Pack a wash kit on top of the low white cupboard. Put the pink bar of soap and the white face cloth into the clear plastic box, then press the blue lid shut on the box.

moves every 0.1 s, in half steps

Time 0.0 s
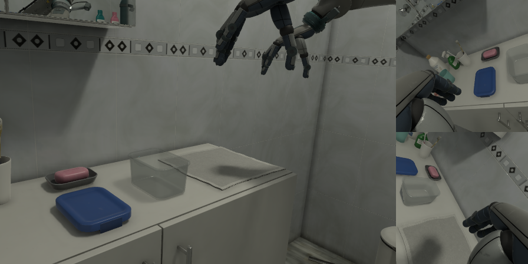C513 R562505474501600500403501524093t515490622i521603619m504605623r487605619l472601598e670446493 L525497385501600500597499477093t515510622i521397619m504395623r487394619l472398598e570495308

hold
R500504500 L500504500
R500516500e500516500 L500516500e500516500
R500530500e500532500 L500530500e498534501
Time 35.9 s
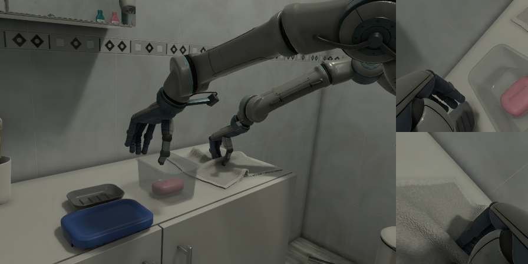C513 R522582502499600499419500558013t514529622i521557621m504556623r488554620l472589604e622498480 L476555424488599491566501425066t515493622i521412623m504412623r487411619l472411604e558482355

Rt501506500i500502501m500495500r500495500 L459526411492500507500
R500504500t501506500m500495500r500495500 L460526413492502507500e493528451
Rt501506500i500501501m500495500 L462524420494502506500e492530454
Rt500506500i500499500m500495500 L469518437494500506500e495524466
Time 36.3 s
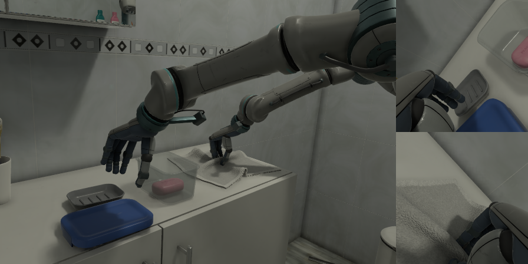C513 R522582502499600499419500558006t515534623i521559622m504551623r488549620l472589604e622498480 L467560405483598486565501424066t515493622i521412623m504412623r487411619l472411604e557487345

Rt500506499i500496499 L481512458496500505500e497514479
Rt501505499 L491506480e500506491
Rt501502499i500496499m500498499
Ri500497499 L498502501
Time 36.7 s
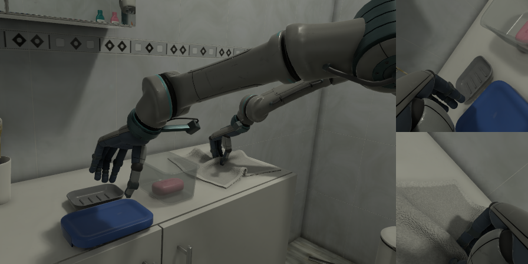C513 R522582502499600499419500558003t515534623i521556621m504550624r488548620l472589604e622498480 L464561399481597485565501424066t515493622i521412623m504412623r487411619l472411604e556489342

Ri500497499
Ri500497499
Ri500499500
R502496499
R499478498i500498500
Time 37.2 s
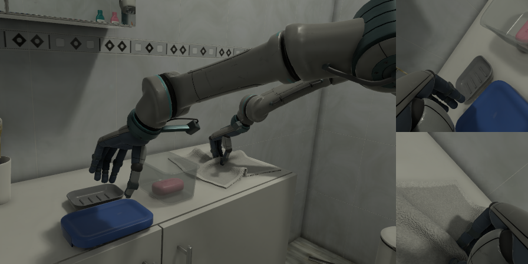C513 R522582502499600499419500558003t515534623i521554621m503550624r488548620l472589604e622497480 L464562399481597485565501424066t515493622i521412623m504412623r487411619l472411604e556489342

R498458497i500496499
R498444497i500495499
R499432494500494504500t500503499i500495498
R498418492501488506500t501514495i499495498m501494497
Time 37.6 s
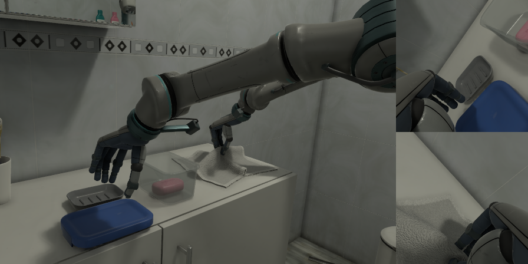C513 R522570501498600500418499557002t515533623i522552620m503550624r488548620l472589604e625492480 L464562399481597485565501424066t515493622i521412623m504412623r487411619l472411604e556489342

R497408490502484508500t503525490i499490496m501491496l500499500e535468517
R499404489502482508500t504533484i498486494m502489495
R498404488500480509500m502489494
R496402484501480511500t504532484i497484493l500503499
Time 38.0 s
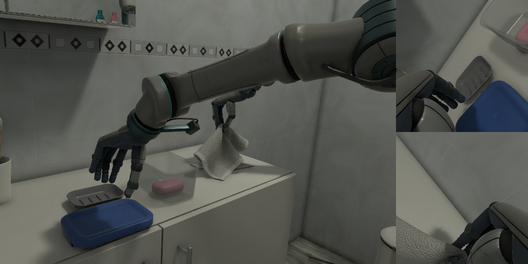C513 R521550499492600501411492545000t516536622i524551620m504550624r488548620l472588604e633486483 L464562399481597485565501424066t515493622i521412623m504412623r487411619l472411604e556489342

R492406477502478512500l500504499
R487414466502474512500m503490495l500504499
R484430456502470512500e516500516
R480444449503470514500i498483492l500499500e509504516
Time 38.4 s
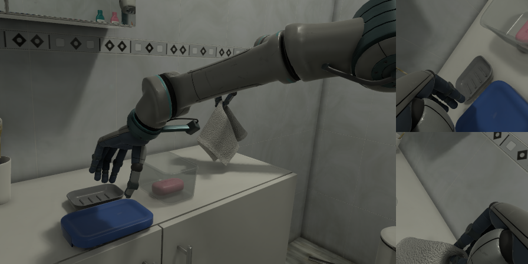C513 R519531492482598501405483527000t515538622i521552620m503549624r488548620l472592603e638483486 L464562399481597485565501424066t515493622i521412623m504412623r487411619l472411604e556489342

R477458447504470516500e501508511
R475470440504470516500l500499500e497510506
R474480439503472514500l500503499e491514505
R474486439502472512500l500505498e487516505
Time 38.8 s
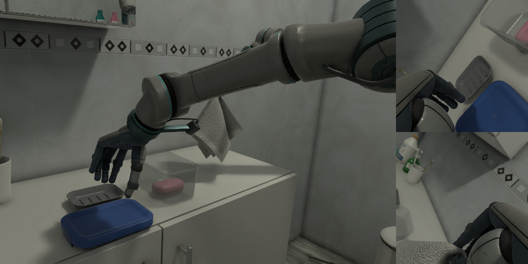C513 R513523479471596499404471505000t516538622i523553621m503549624r488548620l472592603e637485487 L464562399481597485565501424066t515493622i521412623m504412623r487411619l472411604e556489342

R477494447501476511500l500504499e487516505
R483496461502484508500l500501500e489514504 L500500500
R492498477501490506500e495510503
R497500490l500499501
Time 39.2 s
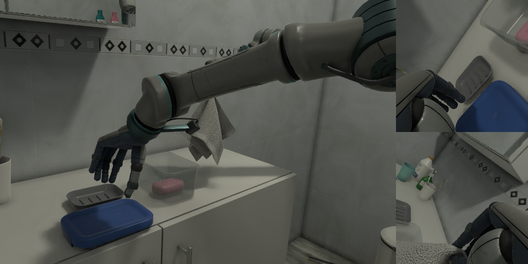C513 R509522470465594496407465492000t516538622i523553621m503549624r488548620l472595602e635488488 L464562399481597485565500424066t515493622i521412623m504412623r487411619l472411604e556489342

hold
Rl500499501
hold
Rl500499501
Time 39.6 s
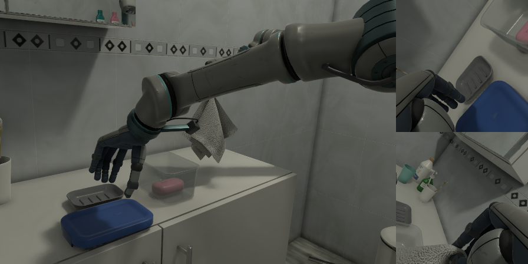C513 R509522469465594496407465492000t516538622i523553621m503549624r488548620l472594602e635488488 L464562399481597485565501424066t515493622i521412623m504412623r487411619l472411604e556489342

hold
Rl500499501
hold
Rl500499501
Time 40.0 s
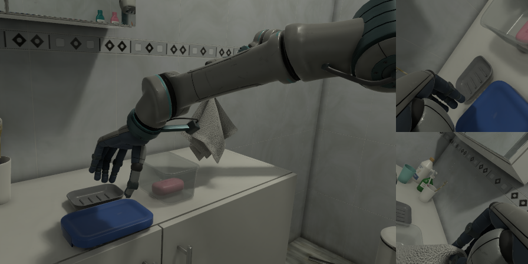C513 R509522469465594496407465492000t516538622i523553621m503549624r488548620l472593603e635488488 L464562399481597485565501424066t515493622i521412623m504412623r487411619l472411604e556489342

hold
Rl500499501
hold
Rl500499501
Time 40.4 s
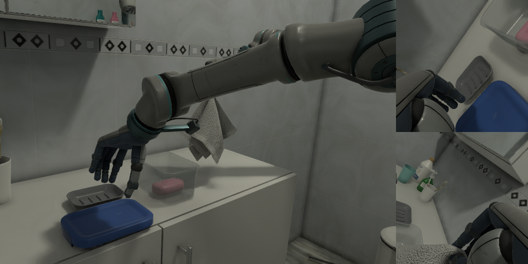C513 R509522469465594496407465492000t516538622i523553621m503549624r488548620l472591603e635488488 L464562399481597485565501424066t515493622i521412623m504412623r487411619l472411604e556489342

hold
Rl500498501
hold
hold
